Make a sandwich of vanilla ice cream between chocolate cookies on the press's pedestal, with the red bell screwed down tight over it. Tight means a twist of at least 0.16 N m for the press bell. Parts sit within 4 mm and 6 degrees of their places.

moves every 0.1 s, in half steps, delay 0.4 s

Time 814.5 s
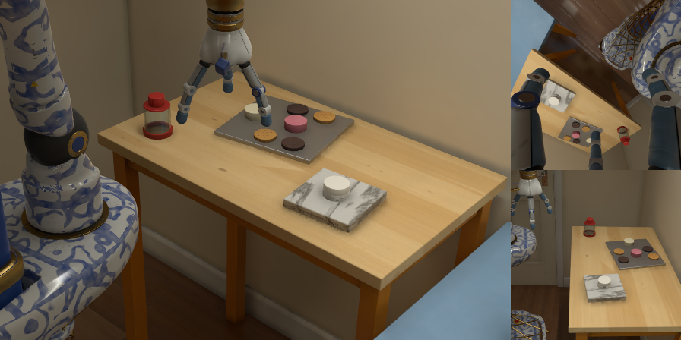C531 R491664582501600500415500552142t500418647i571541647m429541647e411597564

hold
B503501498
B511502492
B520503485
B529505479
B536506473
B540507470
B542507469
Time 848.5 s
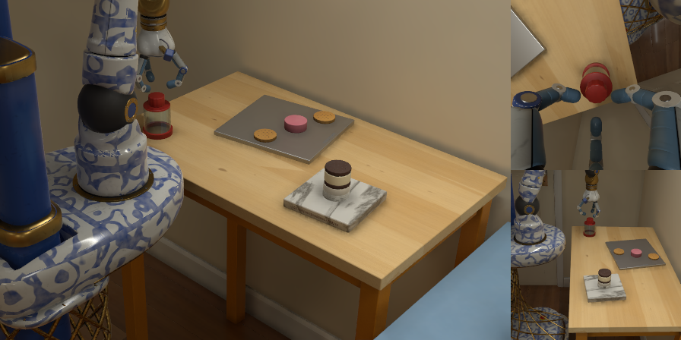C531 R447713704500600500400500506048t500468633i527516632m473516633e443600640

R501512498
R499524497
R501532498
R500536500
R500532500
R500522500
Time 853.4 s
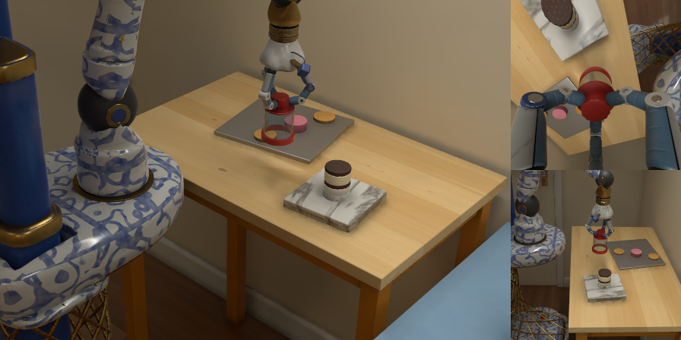C531 R520696650499600501400499506032t500476632i521512632m479512632e453598622

R556500461
R542498470
R529500479
R514500489
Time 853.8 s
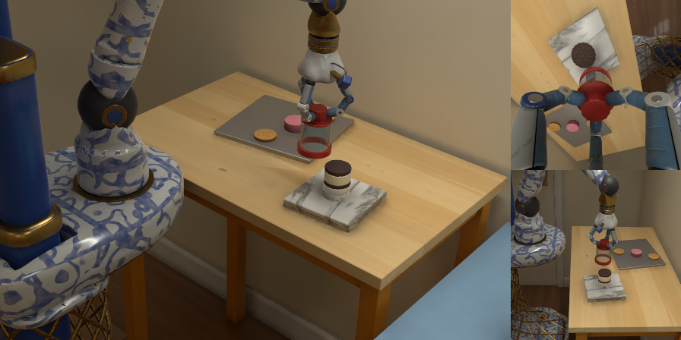C531 R538696636499600501400499506032t500476632i521512632m479512632e465602623

hold
hold
hold
hold
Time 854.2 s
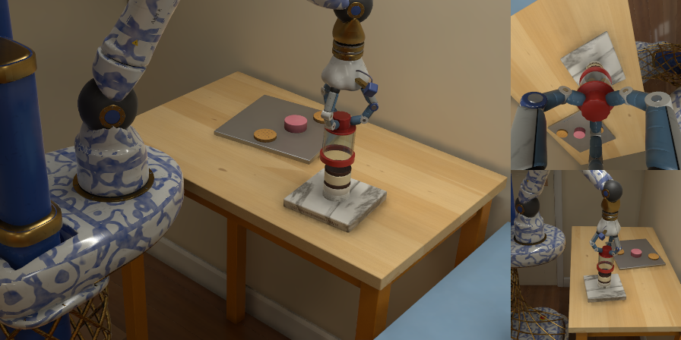C531 R548696629499600500400499506032t500476632i521512632m479512632e472605622

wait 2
R498508499
R498520499
R498532499
R500538500
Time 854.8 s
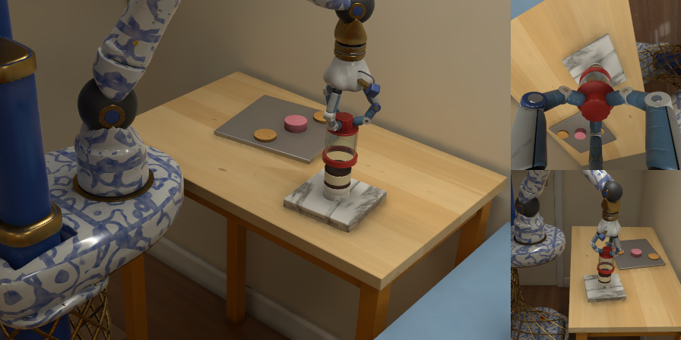C531 R548696628500600500400500506032t500476632i521512632m479512632e473605622

R500542500e513508496
R500544500e516508495
R498544499e516508499
R499542502e515510501
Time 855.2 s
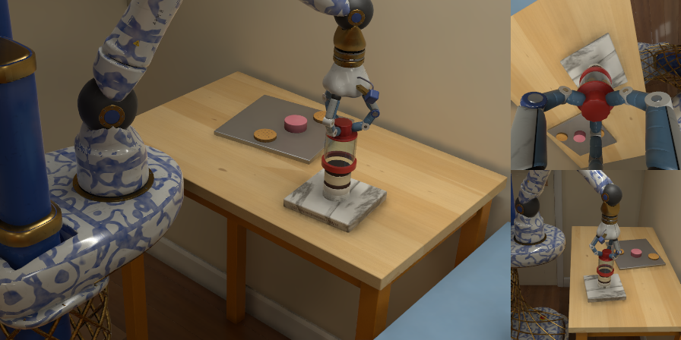C531 R548700628500600500400500506032t500476632i521512632m479512632e474606623

R499534502e513508497
R497524501e509506496
R500510500
R500502500
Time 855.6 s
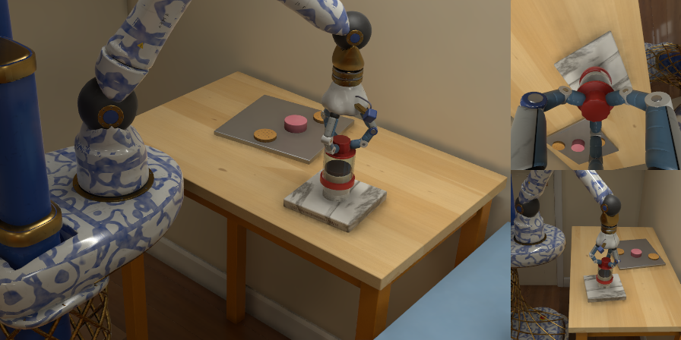C531 R548710628499600500400499506032t500476632i521512632m479512632e478608622

hold
hold
R500502500500526500500t500510495i486491491m514491491
R502502501500556500500t500514493i480488486m520488486
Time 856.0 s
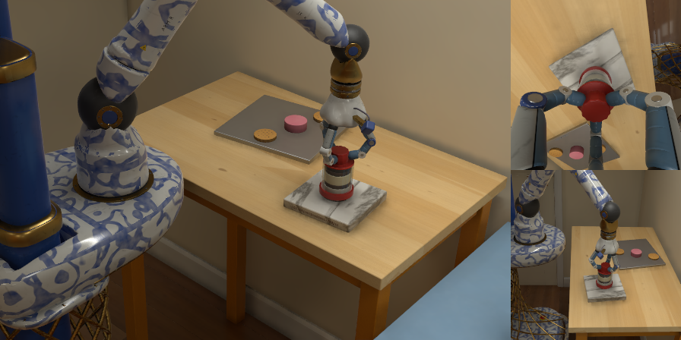C531 R548715628500600500400500506032t500476631i521512632m479512632e480609622

R502502501500580500500t500515492i480488485m520488485
R502502501498596499500
R502500501498604499500
R502500501500604500500
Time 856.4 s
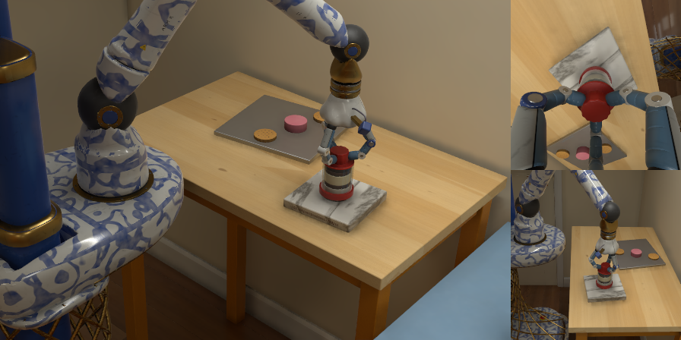C531 R548715628500600500402500520032t500476631i521512632m479512632e480609622

R502500501500606500500
R503500499500606500500
R503500499500604500500
R503500499500604500500e501508530
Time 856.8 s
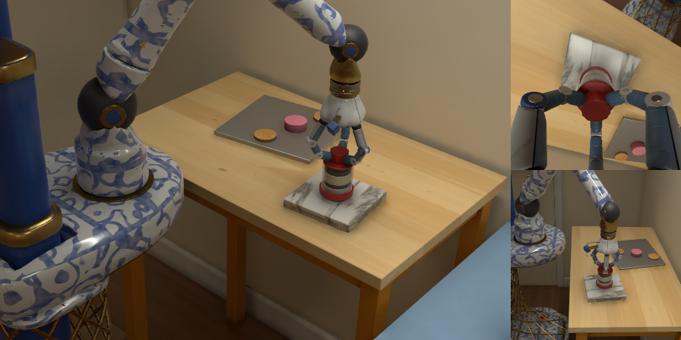C531 R548715629501600500439501579032t500476632i521511632m480512632e479609626

R503498499500604500500
R503498499500606500500
R504498497500606500500
R504498497500604500500
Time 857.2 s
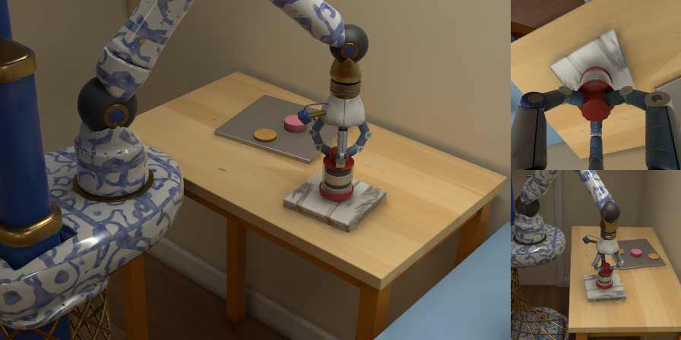C531 R548716629500600500505500600032t500476632i521511632m480512632e479610631

R504498497500604500500e499512533
R504498497498606499500i479489485m519487486
R504498497498606499500
R504496497499606497500
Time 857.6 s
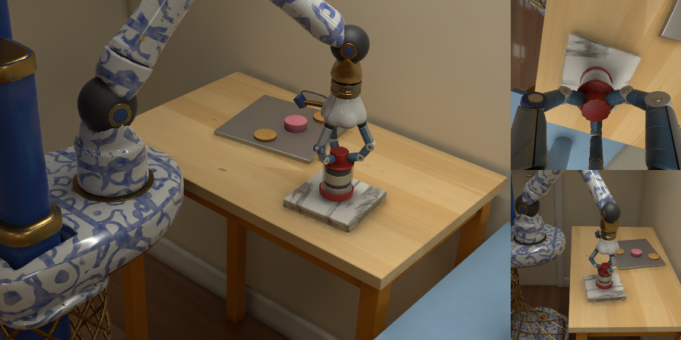C531 R548716629500600500581500559032t500476632i521511632m480512632e479612637

R504498497499604497500
R502498496498604499500
R502498496500604500500
R502498496499606497500e499522538
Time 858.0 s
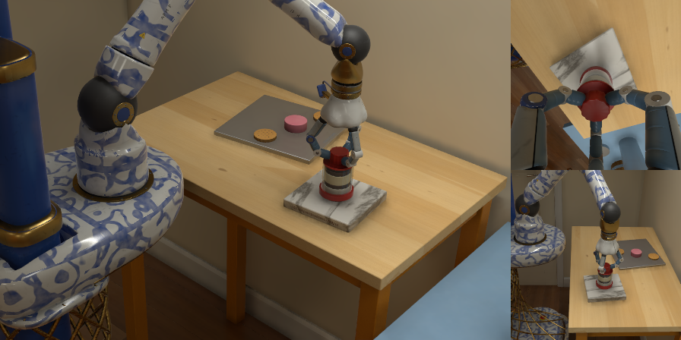C531 R548716629499600500598501483032t500475632i521511632m480512632e479615644

R502498496498606499500
R502498496498604499500
R502498496498604499500
R502498496498606499500
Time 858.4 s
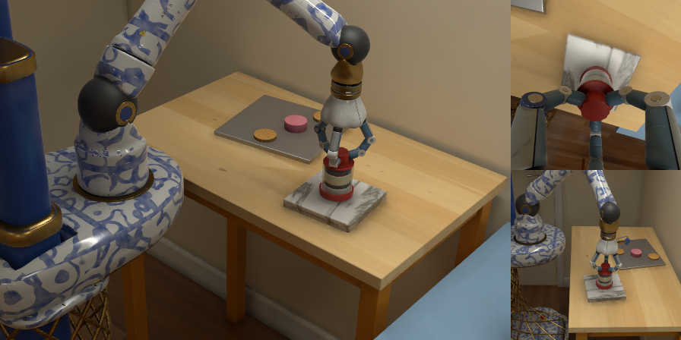C531 R548716628500600501557501418032t500475632i521511632m480511632e479618650

R502498496498606499500e502532535
R501498498498604499500
R503498499498604499500
R504498497500606500500
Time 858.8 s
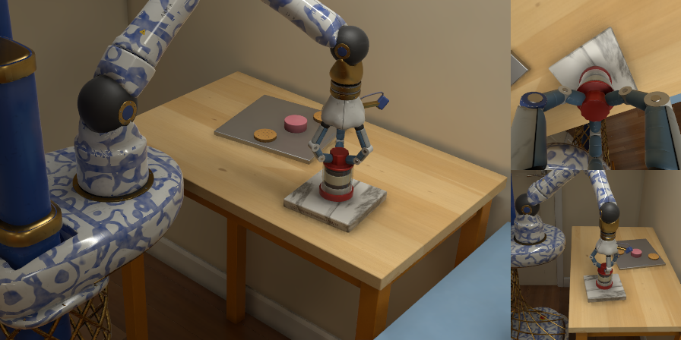C531 R548716629500600500481500402032t500475632i520511632m479511632e479623657

R504498497500606500500e506536528
R504496497498602499500
R504496497498588499500t500515490m520487484
R504498497500568500500t500512493i485491490m516490489
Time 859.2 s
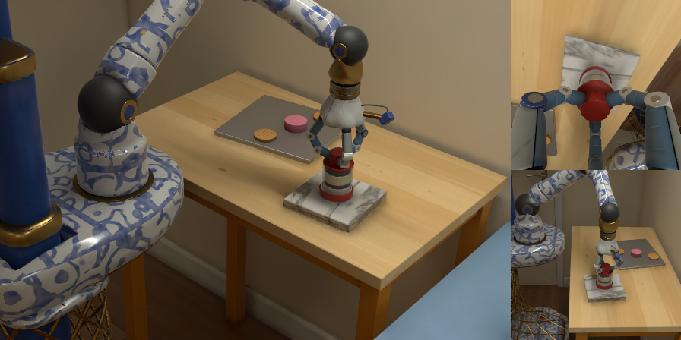C531 R548716629500600500416500445032t500475632i520511632m479511632e479629664

R504498497500538500500t500504498i494496497m506496497
Rt500499500i500499500m500499500
Rt500498500i501500500m499500500
Rt500497500i502500500m499500500
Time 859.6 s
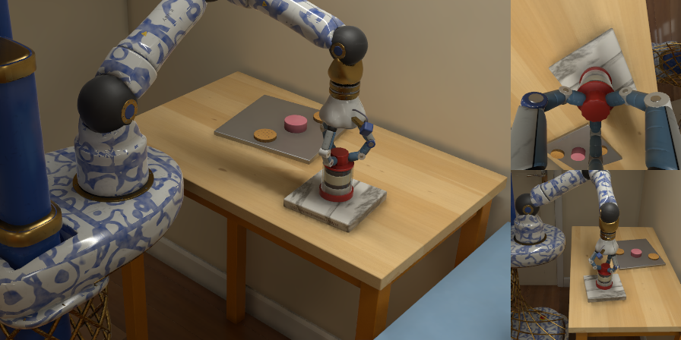C531 R548716629500600500401500513032t500476632i520512632m479511632e480636669

Rt500497500i502500500m499500500
Rt500494500i505502499m496502499
Rt500496500i505502500m496502499
Rm496502499
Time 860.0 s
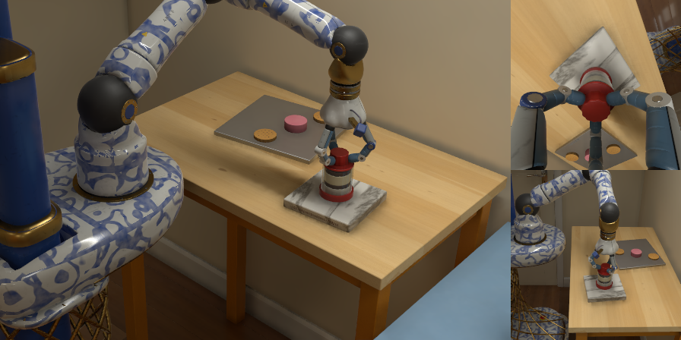C531 R548716629500600500403500523035t500475632i521513633m477513633e480637670

Rm499501500
R499498502500496500500
R500498500500472500500e501498498
R498500499500444500500
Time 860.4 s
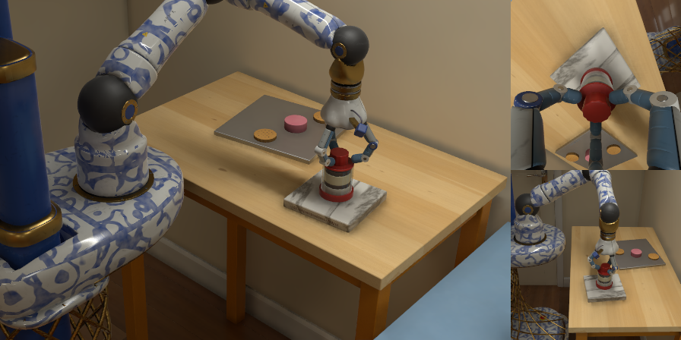C531 R548716628500600500403500523045t500469632i526515632m473515633e480637670

R498500499500420500500
R500498500500402500500
R501500498500394500500
R501500498500392500500e497472474
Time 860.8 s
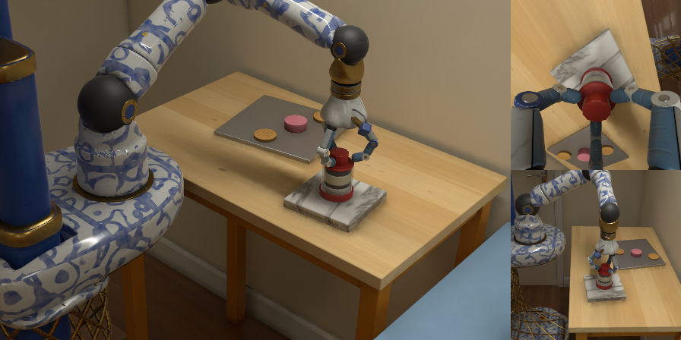C531 R548716628500600500400500508046t500469632i527515633m473516633e480637670

R500498500500392500500
R500498500500392500500
R501500498500392500500
R500500500500392500500e499474470
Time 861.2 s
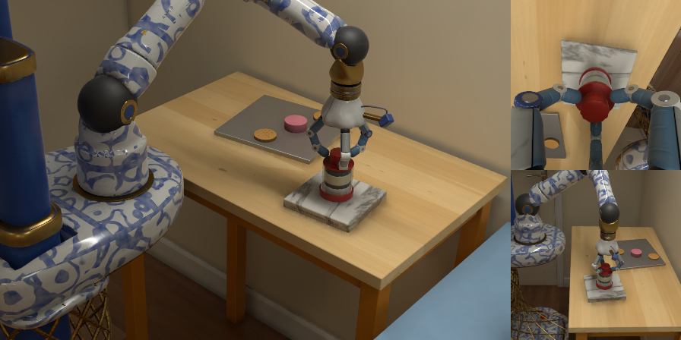C531 R548716628500600500422500438046t500469632i527515633m473516633e479630665

R500498500500392500500
R500500500502392501500
R500500500502390501500
R502498501500392500500e499482470
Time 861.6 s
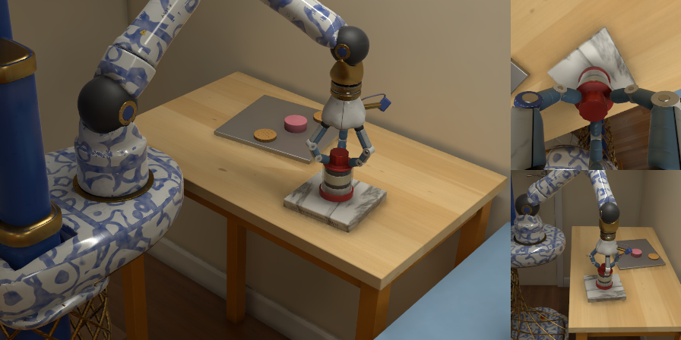C531 R548716628500600500494500400046t500469632i527515633m473516633e479624658

R500498500500394500500
R500500500500392500500
R500500500502392501500
R499500502502392501500
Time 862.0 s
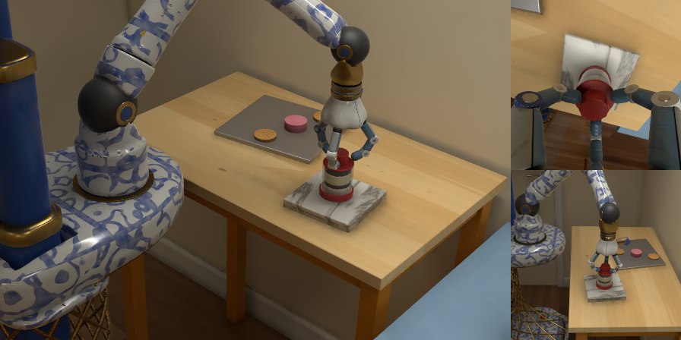C531 R548716628500600500570500429046t500469632i527515633m473516633e479618650

R499498502500392500500
R500498500500392500500e501490476
R500500500502392501500
R501500503502392501500
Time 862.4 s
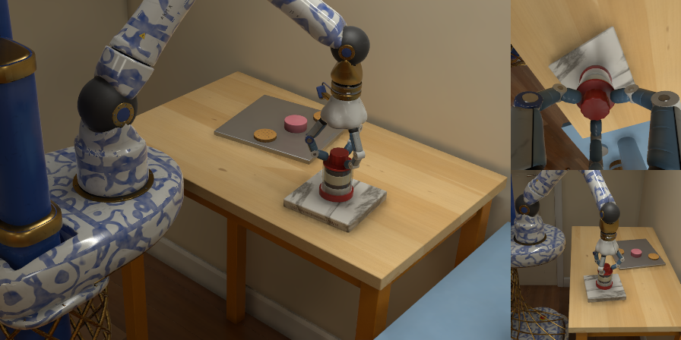C531 R549716628500600500600500494046t500469632i527515633m473516633e479615643

R500500500500392500500
R500498500500392500500
R500498500500392500500
R500500500502392501500e501496480
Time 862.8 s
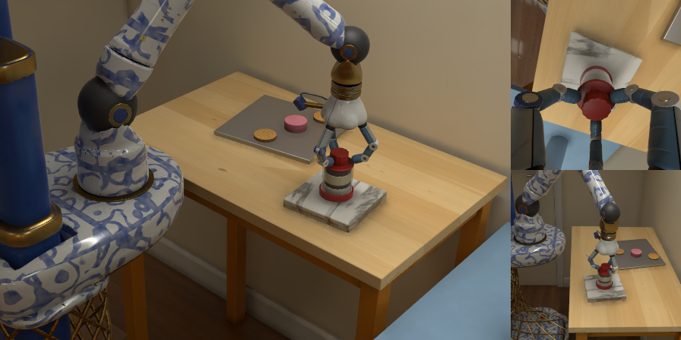C531 R549716628500600500564500577046t500469632i527515633m473516633e479612637

R498500499502394501500
R499500502500392500500
R500500500501392498500
R500500500502396501500t500501500i498499500m502499500
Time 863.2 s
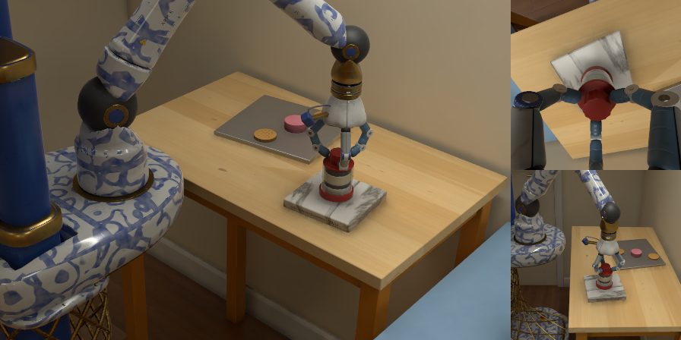C531 R549716628500600500485500599046t500469632i527515633m473516633e479610630

R500500500500412500500i497498499m503498499
R500500500500432500500t500506498i490495495m510494495
R500498500500462500500t500499500i498500499m501499499
Rt500500501i502501501m499501501
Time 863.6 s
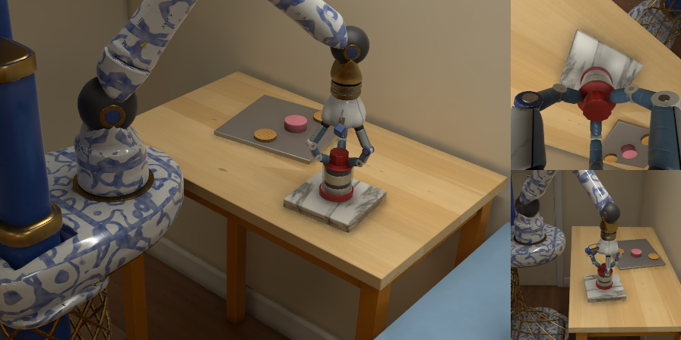C531 R548716628500600500417500556046t500469632i527515633m473516633e480610625

Ri504502502m497502502
Rt500503501i502501502m501500502
Rt500506500i501500501m503498501
Rt500506500m504498500
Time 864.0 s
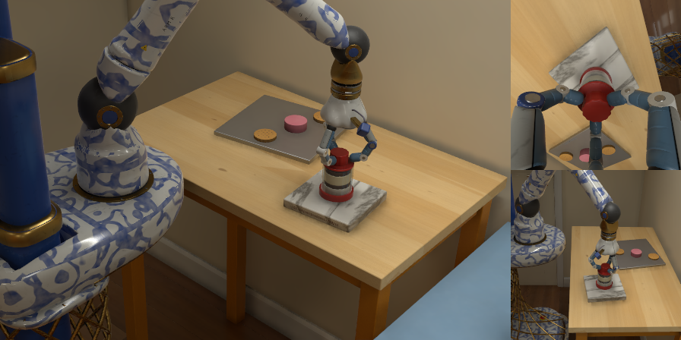C531 R548716628500600500402500518037t500472631i522513631m478513631e480610622

Rt500505500m505497500
Rm500500499
Rt500502498i493496497m507496496
Rt500506495i487493493m513492492
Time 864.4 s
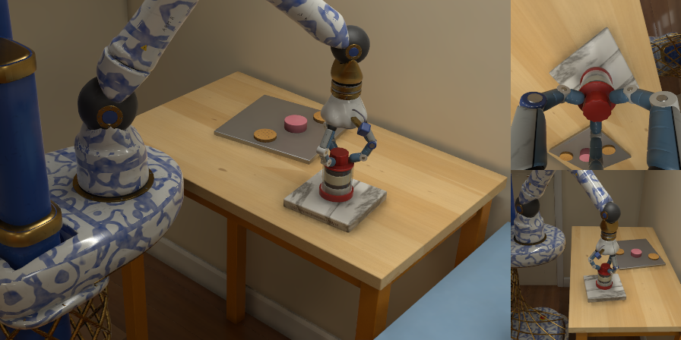C531 R549716628500600500402500517038t500475633i526514633m477513633e480609622

R498500499t500510493i483491490m517490489
Rt500509494i486493492
Rm515491490
hold
hold
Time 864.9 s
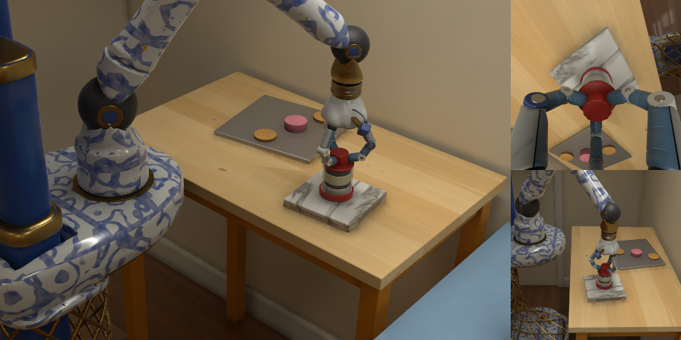C531 R549716628500600500402500518033t500477632i522512632m479513632e480610622

R501498498500528500500i487494493
R501498498500558500500
R500500500500582500500t500511494i485492491m517490489
R500500500500600500500t500512492i483491489m519489486e495502527
R500500500500608500500t500514491i481490487m521487484
R500500500500608500500
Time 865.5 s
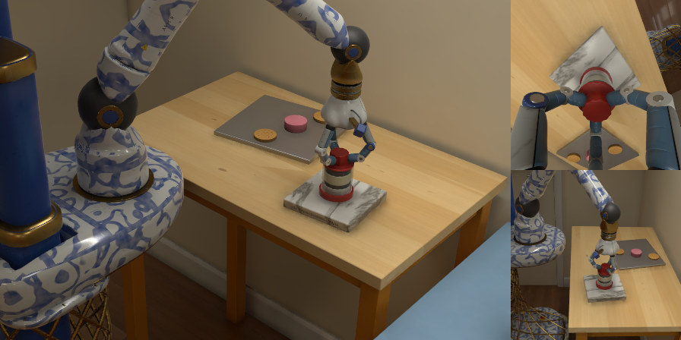C531 R549716628500600500405500532032t500477632i522512631m479512632e480610622

R500500500498608499500
R500500500498608499500
R500500500500608500500
R502500501500608500500
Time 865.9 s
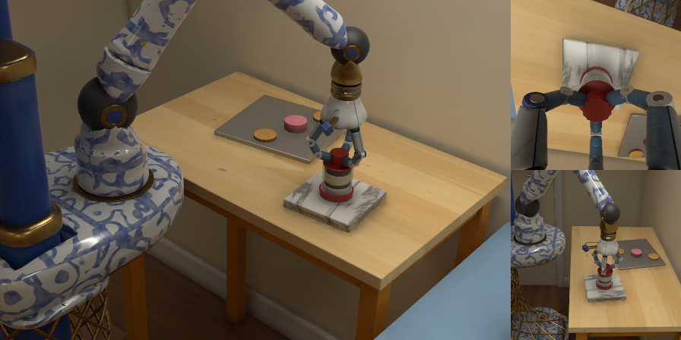C531 R548716628500600500445500583032t500477632i522511631m479512632e480610627

R502500501500608500500e499510533
R502500501500608500500m519487485
R503500499500608500500
R503500499498608499500
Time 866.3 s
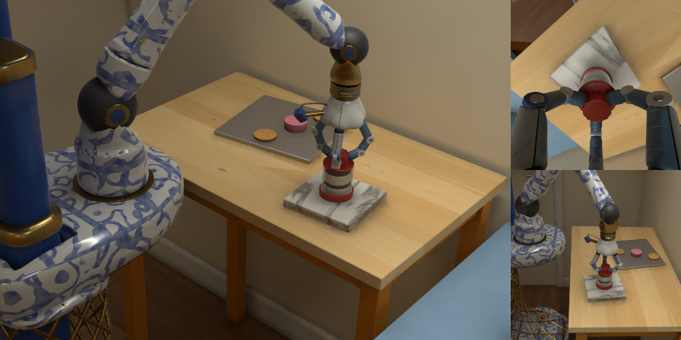C531 R548716628500600500534500594032t500477632i523511631m480512632e479611632

R503500499498608499500
R503500499500608500500
R503500499500608500500e502518537
R504500497498608499500i481492488m519487485
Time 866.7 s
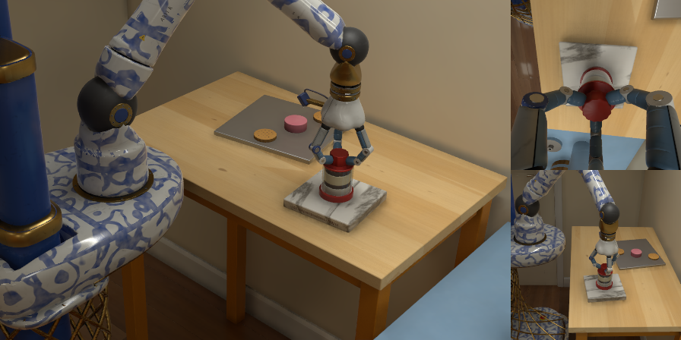C531 R548717628500600500593500538032t500477632i523511631m480512632e479613639

R504500497498608499500
R504500497500608500500
R504500497497608501500
R504500497497608501500e502530539
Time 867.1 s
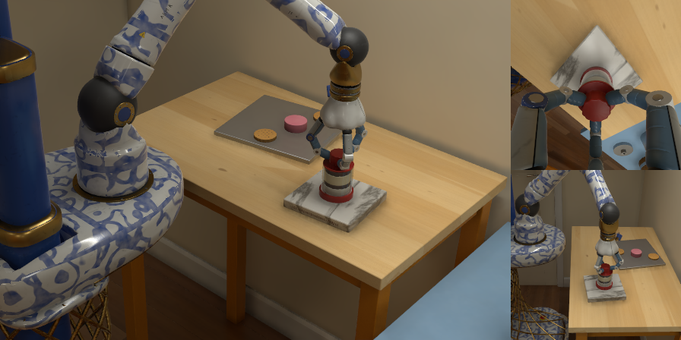C531 R548717629500600501590500457032t500476632i522510631m479511632e479616646

R504500497498608499500
R503500495498608499500
R503500495500608500500
R502500496498608499500e505534534
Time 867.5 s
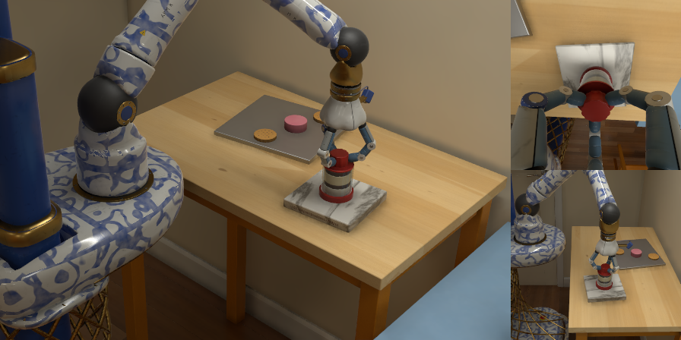C531 R548717629500600500529500404032t500476632i521511631m478510632e479620653

R503498495498608499500
R502498496500606500500
R503498495500594500500
R503498495499578502500e507532522
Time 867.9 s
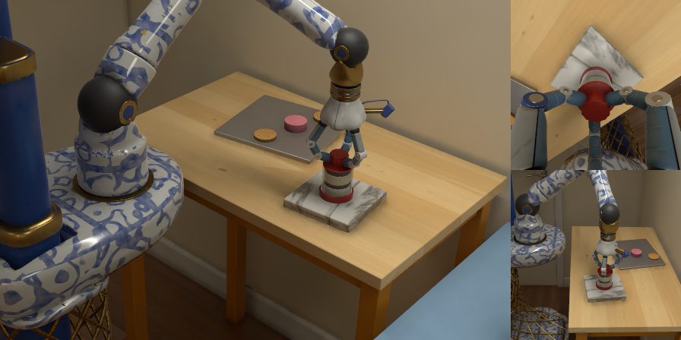C531 R548717629500600501448501414032t500476632i521511631m478510632e479626660

R502498496499566502500
R502498496500558500500
R503498495500546500500
R501498494500534500500
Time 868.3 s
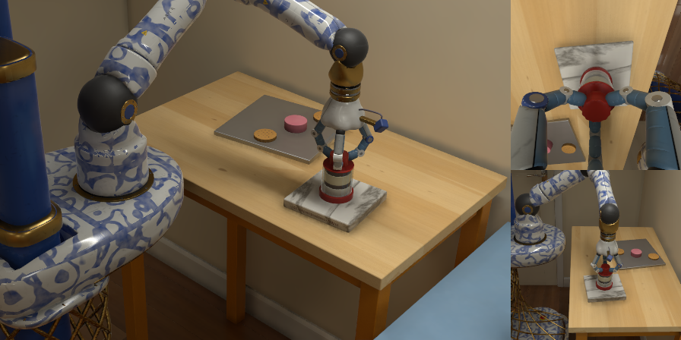C531 R548717629500600501404500472032t500477632i521511631m478511632e480633667

R501498494500520500500
Ri479494487m518483484
hold
hold
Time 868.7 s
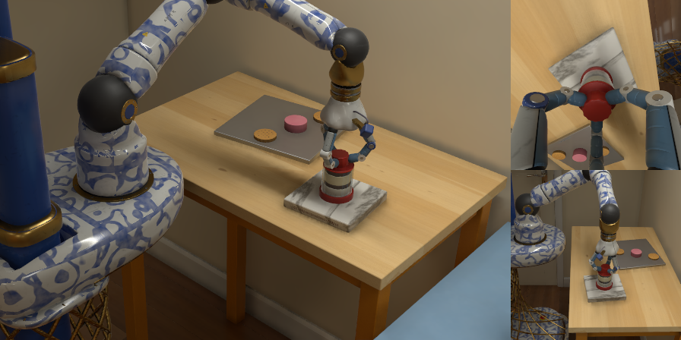C531 R548717629500600500401500511032t500477632i523510632m480514632e480637670

hold
Rt500507496i489497495m510491493
Rt500501500i499500500m501500500
Rt500499500i501500500m499500500
Rt500498500i501501500m499500500
Rt500497499i502501499m499500499
Rt500497500i503502500m499500499
Rt500493500i504504502m495501499
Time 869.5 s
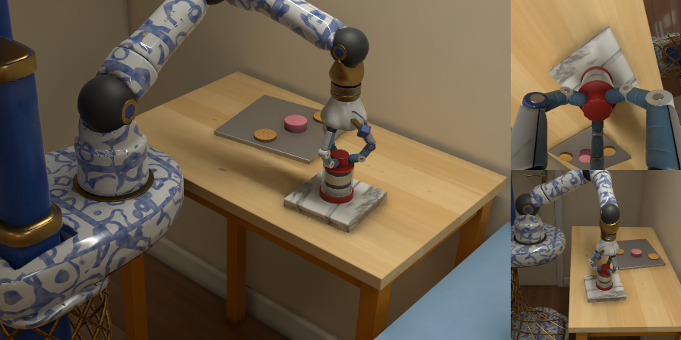C531 R548717629500600500401500516032t500477632i524509632m481514632e480638670

Ri502504501m494500499
Ri501504500m494499499
Ri500503500m498499500
hold
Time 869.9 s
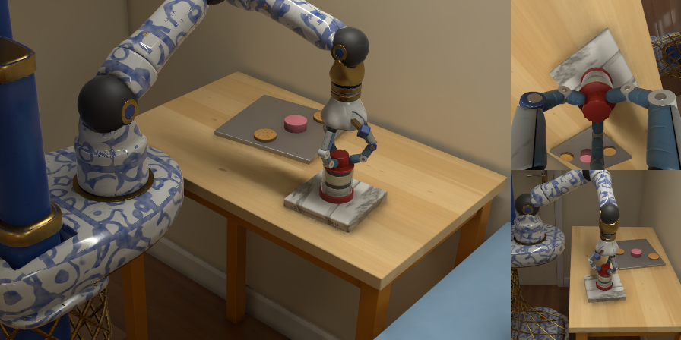C531 R549717628500600500401500517039t500474632i526510631m477517633e481638670

hold
hold
R500498500
R500490500
